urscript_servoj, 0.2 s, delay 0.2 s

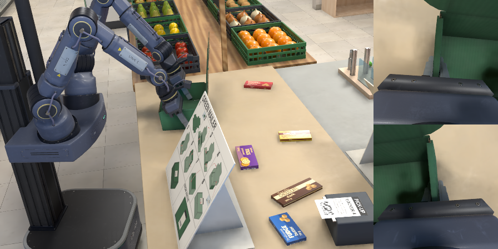R joints -26 41 -19 100 -24 21 27, 559 -117 23, 42 5 -91, 6 -100 -3, 12. L joints -32 40 -25 104 -28 20 39, 541 131 25, 42 2 -91, 6 -100 1, 11. Torso joints 405. Base. Camera 796 -1679 859, -13 87 -47, 99 11 -9
servoj([-0.4485, 0.7158, -0.3285, 1.7535, -0.4251, 0.3620, 0.4778]) # right
rq_move(227) # right
servoj([-0.5533, 0.6996, -0.4417, 1.8228, -0.4845, 0.3530, 0.6720]) # left
rq_move(230) # left
set_torso([0.405])
set_base([0.000, 0.000, 0.0000])

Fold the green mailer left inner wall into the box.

servoj([-0.4689, 0.7387, -0.3601, 1.7712, -0.4387, 0.3064, 0.5054]) # right
rq_move(228) # right
servoj([-0.5622, 0.7204, -0.4532, 1.8214, -0.4933, 0.3365, 0.6793]) # left
rq_move(245) # left
set_torso([0.403])
set_base([0.000, 0.000, -0.0003])
